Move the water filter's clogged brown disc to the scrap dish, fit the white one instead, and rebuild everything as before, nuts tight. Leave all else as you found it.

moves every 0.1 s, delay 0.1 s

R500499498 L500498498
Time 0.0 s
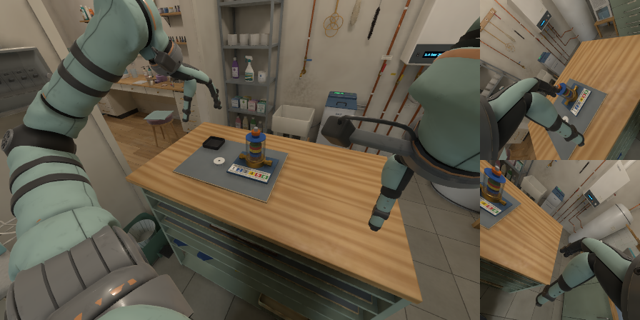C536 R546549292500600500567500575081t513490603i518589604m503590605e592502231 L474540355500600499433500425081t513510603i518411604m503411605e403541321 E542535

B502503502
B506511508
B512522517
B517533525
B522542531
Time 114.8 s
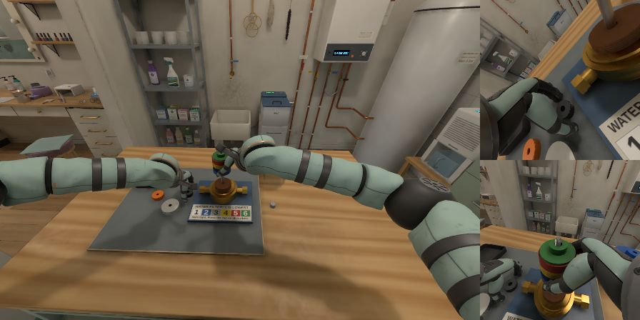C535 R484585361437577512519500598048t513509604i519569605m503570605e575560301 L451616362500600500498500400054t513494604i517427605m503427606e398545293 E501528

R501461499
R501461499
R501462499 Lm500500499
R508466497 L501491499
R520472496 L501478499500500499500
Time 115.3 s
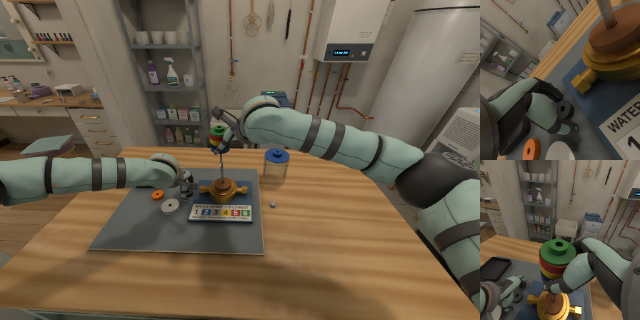C536 R484565361437577512519500598048t512508604i519569605m503570605e574547302 L451616362500600500498500400054t513494604i517427605m503427605e398545293 E501528

R532481494 L508465498500498496500e500481497
R541491492 L519456497500496491500
R546498492 L528453496501494486500
R547501492 L533453496501493483500
R545503493 L535456496501493483500
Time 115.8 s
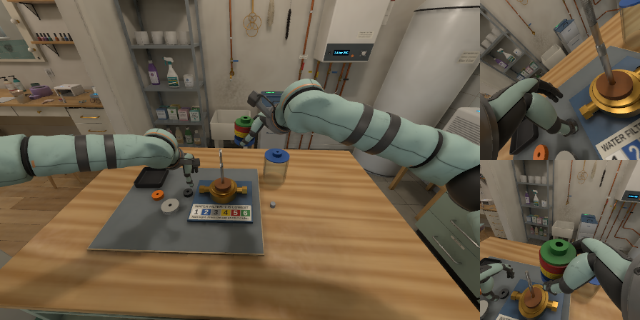C536 R504559358437576513519500598048t512508604i519569605m503569605e589544296 L461595362517599502506501400054t513494604i517427605m503427605e398536291 E501528

R542504493 L536462496501493485500
R535504494 L530474496501495488500
R525502495t503523496 L522488497501497493500
R515501497 L513497498501498496500
R507500498 L506499499
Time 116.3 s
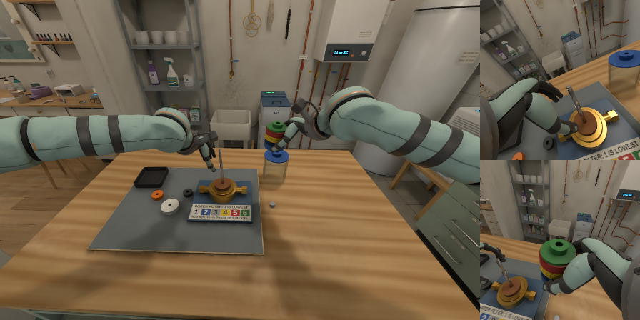C535 R522561355437576513519500598048t513509604i519569605m503569605e605546286 L477581361537593506515500401054t513494604i517427605m503427605e402531293 E501528

L502499499500500499500
hold
R500498498
hold
hold
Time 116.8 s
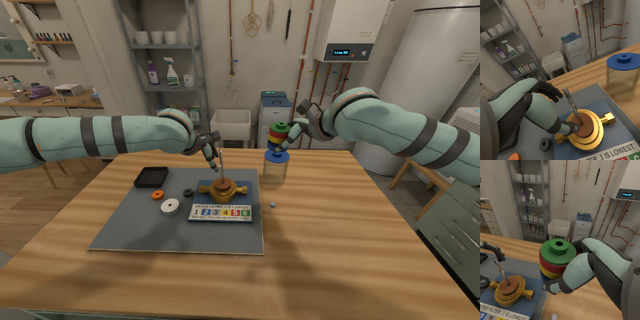C536 R524562355437577512519500598048t514509604i519569605m503569605e607546285 L478581361538592506516500401054t513494604i517427605m503427605e403532293 E501528

hold
hold
R499498499
R498498499t501522497 L498499498
hold
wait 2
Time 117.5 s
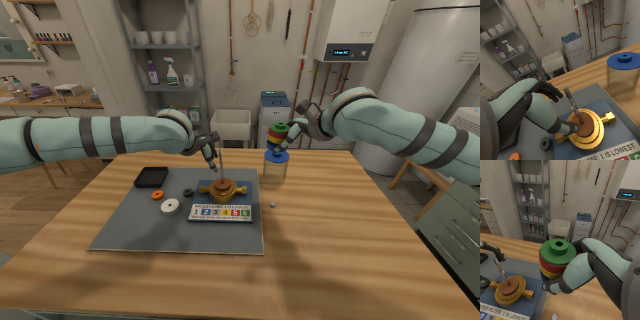C536 R524562355437577512519500598048t513508604i519569605m503569605e606546285 L478581361538592506516500401054t513494604i517427605m503427605e403532293 E501528

Lt500501500i500499500m500501500
Lt500505501i499495501m500511497
Lt500510500i497489500m501527483
Lt500514499i496487498m501531468
Lt500512498i497490497m501523467
Li498494498m501510476
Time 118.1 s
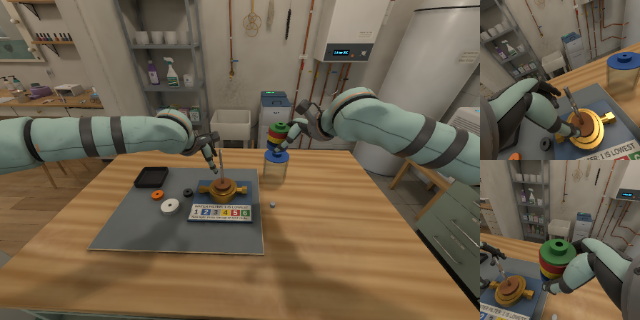C536 R524562355437577512519500598048t513508605i519569605m503569605e606546285 L478581361538592506516500401056t513504605i515417605m504454588e403532293 E501528

hold
Lt500501500m501501495
Lm500500497
hold
L500503499t500497501i500508502m500500499
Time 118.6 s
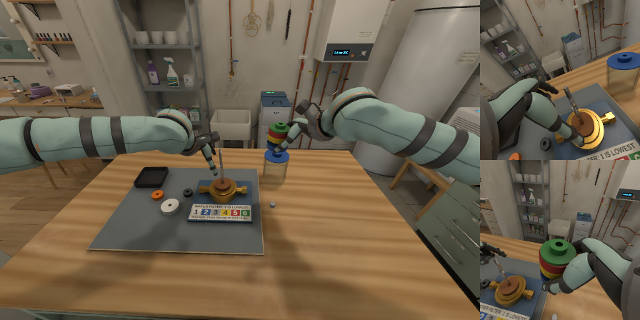C536 R524562355437577512519500598048t513508605i519569605m503569605e606546285 L478581361538592506516500401061t513511603i513411603m505463563e403532293 E501528

L502517499t500495501
L504531499e505516507
L505535500t500495500e507518508
L506534500t500495501i500504501e508519508
L508529499t500488502i500512501m500500498
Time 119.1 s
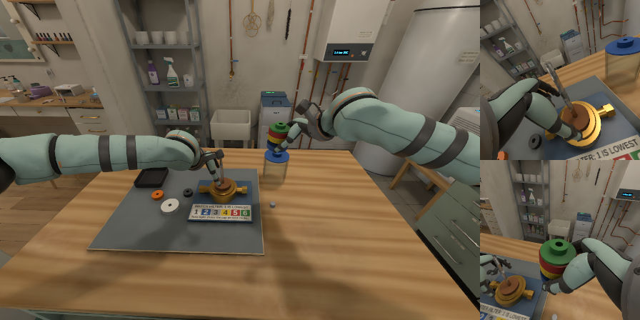C536 R524562355437577512519500598048t513508605i519569605m503569605e606546285 L480595361538592506516500401051t513504604i513419605m505463562e404537295 E501528

L509522499t500499500i500499500m500500501
Rt500523496 L506511499m500500501
Lm500500501
hold
hold
